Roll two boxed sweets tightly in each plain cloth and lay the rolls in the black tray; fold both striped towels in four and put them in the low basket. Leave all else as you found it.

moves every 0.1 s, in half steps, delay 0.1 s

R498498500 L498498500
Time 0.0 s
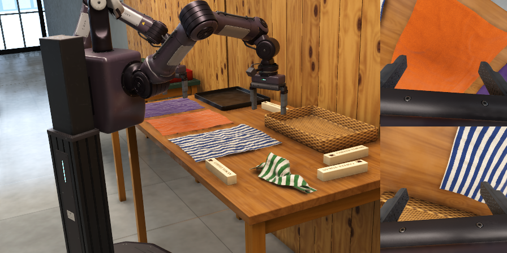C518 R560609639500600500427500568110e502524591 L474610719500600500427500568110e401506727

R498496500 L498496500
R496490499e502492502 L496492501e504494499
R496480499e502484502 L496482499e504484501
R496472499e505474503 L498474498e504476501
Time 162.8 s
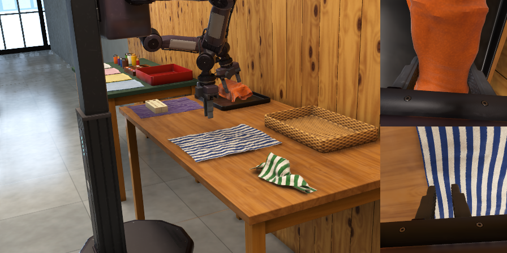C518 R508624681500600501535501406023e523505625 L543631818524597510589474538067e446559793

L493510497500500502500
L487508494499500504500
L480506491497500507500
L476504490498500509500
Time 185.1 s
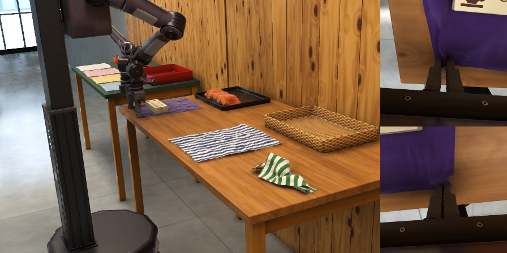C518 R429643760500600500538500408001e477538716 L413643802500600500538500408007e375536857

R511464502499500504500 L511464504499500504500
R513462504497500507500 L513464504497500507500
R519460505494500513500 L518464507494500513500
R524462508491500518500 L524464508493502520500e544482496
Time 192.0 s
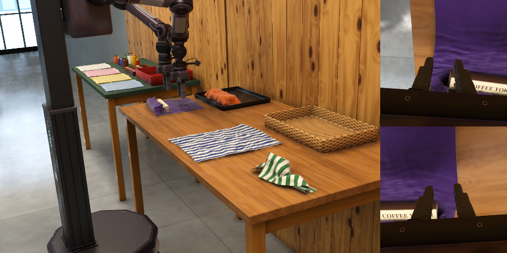C518 R479627779500600500538500408030e486514719 L459627825500600500538500408031e407512853

R500500498
hold
R500500498 L500498498500500500497
R515504503 L517502505
R536510510500500500497 L541510515
R553514515 L559516522
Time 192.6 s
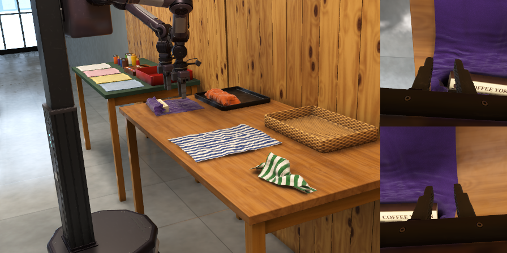C518 R480628780500600500538500408030e486514720 L461627826500600500538500408031e408512852

R562518517 L565518525
R560520517 L561518523
R552520515 L555518521
R541522513 L544524516
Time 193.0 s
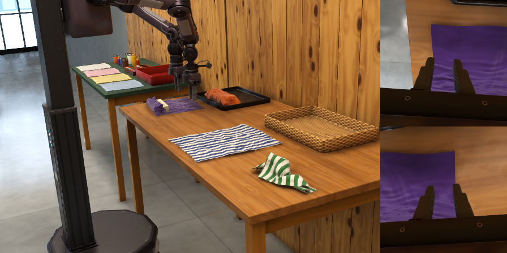C518 R492631783499600499538500408027e483517725 L473631831500600500538500408028e416516844

R534524510 L535526514502500498497
R523526506 L524526510
R517526505 L518524507500500500497
R509520502 L509520502
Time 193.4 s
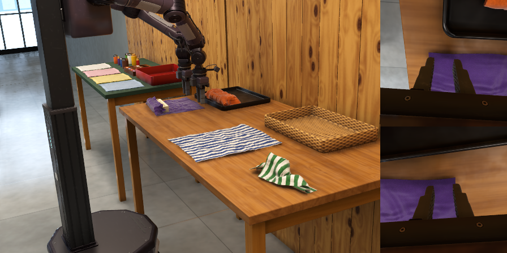C518 R501637786500600500538500408027e477523731 L483637835500600500538500408028e422523833

R502514498 L500514500
R499510496 L496510499
R495510497 L493508497
R495508497 L495506497
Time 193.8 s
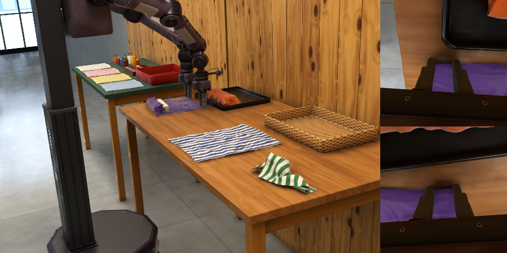C518 R503642787500600500538500408027e473527735 L485641835500600500538500408025e424527827

R497506496 L496506499
R497502496500500500497
R497502494500500500496
R497502494500500500509
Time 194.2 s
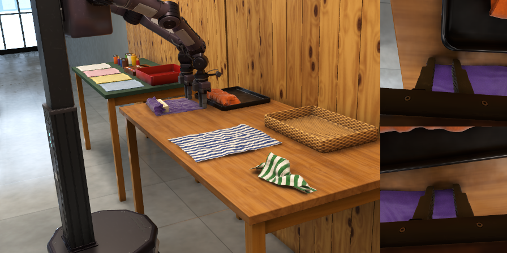C518 R503643788500600500538500408027e472528736 L485643835500600500538500408025e424529825

hold
hold
hold
hold
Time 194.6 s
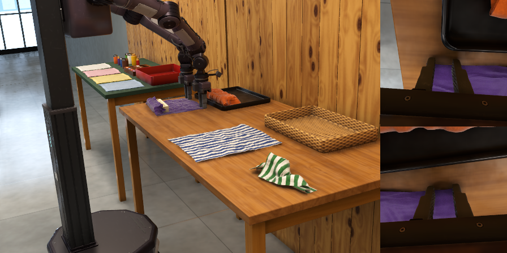C518 R503643788500600500538500408026e472528736 L485643835500600500538500408025e424529825

hold
R495502497500500498496 L497498494500500500497
R494502499500500498494 L499498492500500500494
R494502501500500500494 L499498492
R494502501 L497498492
R492502501 L497498494500500498494
